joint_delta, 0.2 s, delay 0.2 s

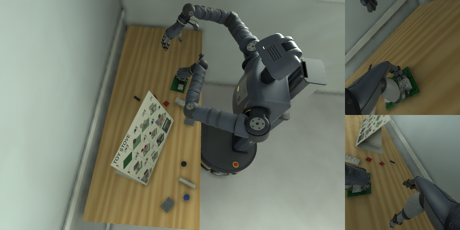R joints 62 69 -43 101 93 -75 -14, 527 -335 203, 0 0 -100, 75 66 0, 96, tips 15 -12 123, 21 106 124, 4 106 125, -13 107 122, -28 104 102. L joints 69 -14 -92 84 32 -91 91, 438 -216 26, 0 -1 -100, -99 13 -1, 26, tips 14 -24 124, 24 -65 125, 6 -65 124, -10 -43 56, -22 -42 51. Torso joints 554. Base. Camera 429 631 1186, 3 -43 -90, -99 -14 4

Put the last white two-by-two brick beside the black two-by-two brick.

R501499500498500499499500t500500500 L496501498499500501499499t500501500i500500500m500500500r500500500l500500500 T499 B500500500
